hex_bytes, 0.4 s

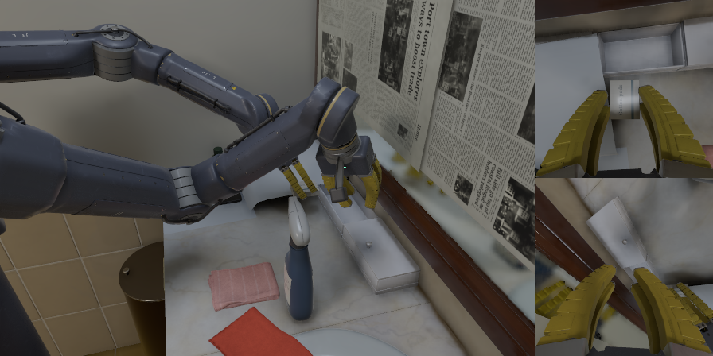R 169 472 649, 33 91 23, -88 22 41, 27. L 71 564 839, 46 88 11, 24 0 -97, 48. Camera 647, -2 54 84, 100 4 0

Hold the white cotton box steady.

6C49FDA2B6DA870488C32800800800800800800937
